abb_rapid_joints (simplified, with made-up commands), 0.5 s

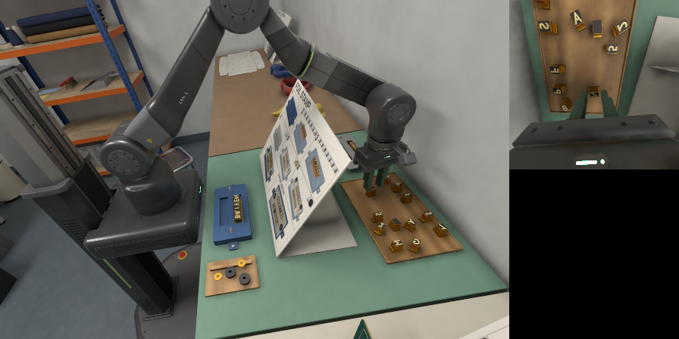R joints 3 57 64 0 59 77, 672 -102 50, 0 0 -100, -99 -16 0, 26. Torso joints 444. Base. Camera 370 -568 541, -1 78 -62, 98 -10 -14
MoveAbsJ [3.4,56.7,64.2,0.0,59.3,77.3], v10, fine, tool0;
g_MoveTo 26.1;
Set_torso [443.7];
Set_base [0.0,0.0,0.0];

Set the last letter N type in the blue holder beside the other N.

MoveAbsJ [3.4,57.1,64.4,0.0,58.7,76.7], v10, fine, tool0;
